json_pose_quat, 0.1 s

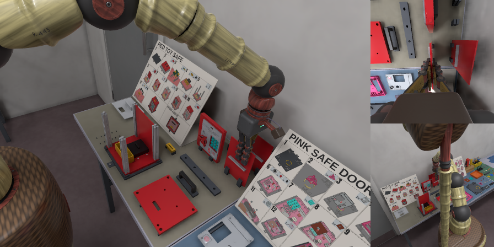R 716 -241 928, 0 1 -100, 100 0 0, 2. Base. Camera 207 -564 1514, 48 60 -63, 81 -58 7
{"arm": {"position": [0.716, -0.241, 0.928], "rotation": [0.001, -0.706, -0.708, -0.002], "gripper": 0.002}, "base": [0.000, 0.000, 0.000]}

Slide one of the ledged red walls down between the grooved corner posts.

{"arm": {"position": [0.713, -0.242, 0.962], "rotation": [0.002, -0.714, -0.700, -0.002], "gripper": 0.000}}
